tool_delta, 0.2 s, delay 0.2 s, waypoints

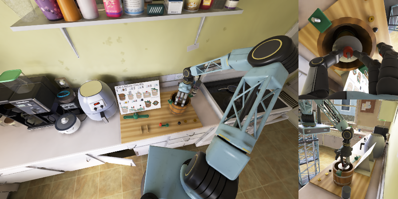R 302 829 654, -4 100 -8, -37 -9 -92, 27, tips 0 -27 176, 30 95 176, 0 24 178, -30 95 176. Camera 1026, 0 80 60, 100 0 0

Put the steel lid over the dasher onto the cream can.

R500500507499500500485t500510497m500485495r500500500
